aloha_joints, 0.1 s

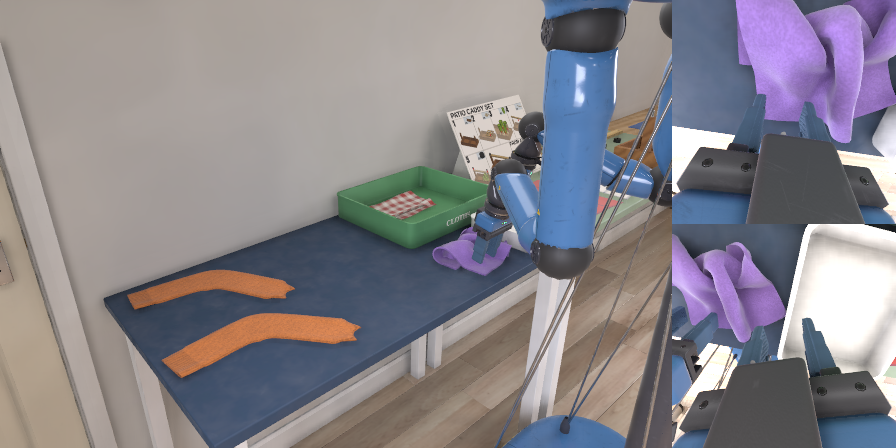R joints -22 -10 127 0 -106 0, 369 -96 934, 16 7 -98, 38 -93 0, 42. L joints -39 -13 116 -8 -93 39, 335 46 861, 20 1 -98, 1 -100 0, 42. Torso joints 746. Base. Camera -346 1041 1477, 72 -56 -41, -63 -78 -4
[-0.683, -0.234, 2.018, -0.132, -1.629, 0.672, 0.44, -0.390, -0.178, 2.209, 0.002, -1.853, 0.004, 0.45, 0.746, 0.000, 0.000, 0.000]

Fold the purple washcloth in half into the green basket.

[-0.683, -0.243, 1.971, -0.130, -1.564, 0.675, 0.44, -0.390, -0.178, 2.210, 0.003, -1.853, 0.004, 0.45, 0.746, 0.000, 0.000, 0.000]
